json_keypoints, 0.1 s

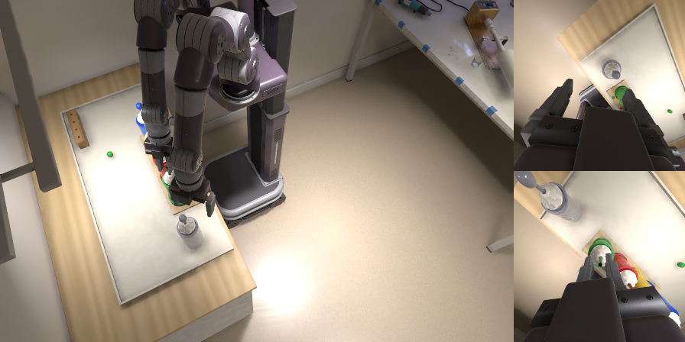R 373 245 1073, 17 23 -96, 81 -59 0, 24. L 345 459 1161, 12 11 -99, 69 -72 1, 94. Base. Camera 362 883 2101, -22 -42 -88, -89 46 0
{"right": {"points": [353.0, 217.9, 1188.1, 355.5, 258.1, 1072.9, 391.2, 232.0, 1073.0]}, "left": {"points": [330.4, 445.8, 1279.1, 384.6, 417.7, 1161.1, 305.7, 500.0, 1160.4]}, "base": [0.0, 0.0, 0.000]}

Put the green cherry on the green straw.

{"right": {"points": [360.0, 206.4, 1207.8, 363.0, 246.0, 1092.4, 398.1, 219.0, 1092.6]}, "left": {"points": [330.3, 445.4, 1279.3, 384.5, 417.4, 1161.3, 305.6, 499.7, 1160.6]}}
